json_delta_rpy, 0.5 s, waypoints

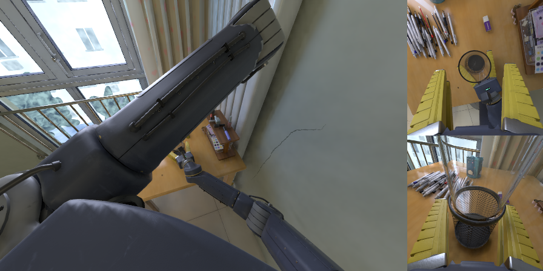R 483 409 50, 54 80 -24, 83 -56 0, 103. L 460 385 194, 28 20 -94, 59 -81 0, 106. Camera 91 35 734, 61 30 -74, 44 -90 0

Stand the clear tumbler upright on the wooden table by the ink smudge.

{"right": {"position": {"x": 0.4, "y": 0.1, "z": 0.1}, "grip": 0.61}, "left": {"position": {"x": 15.2, "y": 11.0, "z": -51.5}, "rotation": {"roll": 0.0, "pitch": -0.1, "yaw": 0.0}}}
